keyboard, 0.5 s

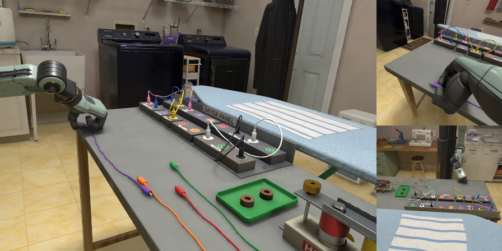R -329 333 926, -26 90 33, 78 -1 63, 0, tips 23 40 127, 25 65 129, 8 53 84, -13 49 75. Base. Camera 329, 2 31 95, 100 -6 0

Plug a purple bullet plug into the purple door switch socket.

> d13 r26 w7 k1 q6 l1 thumb 1 4 -2 index 1 -5 -3 middle 0 0 -5 ring 0 1 -6
